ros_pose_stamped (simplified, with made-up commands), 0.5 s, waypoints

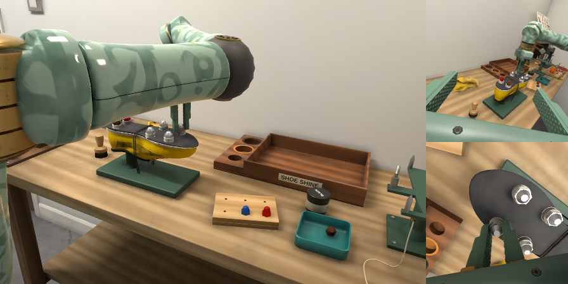R 581 -58 917, 1 0 -100, -84 55 -1, 17. L 349 337 1055, 75 -65 -7, -65 -76 -1, 110. Base. Camera -1 -551 1189, 76 52 -38, 57 -82 3
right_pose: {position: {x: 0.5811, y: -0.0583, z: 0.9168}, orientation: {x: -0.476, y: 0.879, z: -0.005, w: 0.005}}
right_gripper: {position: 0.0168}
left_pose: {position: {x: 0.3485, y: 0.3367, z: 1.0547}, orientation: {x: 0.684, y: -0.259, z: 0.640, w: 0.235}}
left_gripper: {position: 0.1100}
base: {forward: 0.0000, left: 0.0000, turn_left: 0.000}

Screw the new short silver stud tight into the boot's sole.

right_pose: {position: {x: 0.5810, y: -0.0589, z: 0.9164}, orientation: {x: -0.532, y: 0.847, z: -0.004, w: 0.004}}
right_gripper: {position: 0.0268}
left_pose: {position: {x: 0.3484, y: 0.3365, z: 1.0548}, orientation: {x: 0.684, y: -0.259, z: 0.640, w: 0.235}}
base: {forward: 0.0000, left: 0.0001, turn_left: 0.000}
